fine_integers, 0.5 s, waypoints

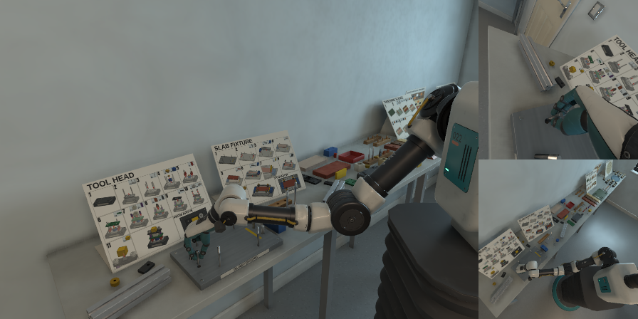R 649 -188 65, 6 -2 -100, 100 1 6, 3, tips 14 39 125, 24 56 125, 6 57 126, -10 43 56, -22 42 51. Base. Camera 394 572 664, 14 -93 -35, -99 -13 -4
64867,-18844,6468,21739,21882,422,258,1432,3860,12508,2366,5551,12522,574,5686,12595,-1010,4253,5604,-2190,4191,5095,0,0,0

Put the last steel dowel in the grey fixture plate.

64695,-18764,5600,21688,21837,328,0,1350,4792,12207,2270,5129,12366,563,5075,12320,-1060,4210,5650,-2140,4160,5109,-11,-9,-1
